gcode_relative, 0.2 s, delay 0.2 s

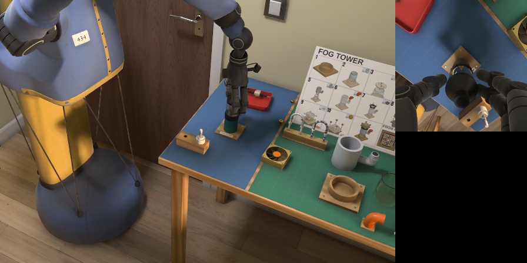R 716 100 123, 0 0 -100, 72 -70 0, 52, tips 0 -38 177, 15 36 178, -15 36 178. Base. Camera 1231 -1043 1059, -38 66 -65, 85 53 4

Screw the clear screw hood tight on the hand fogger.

G91 G1 X0.1 Y0.9 Z0.0 A0.0 B0.1 C17.8 S52.2
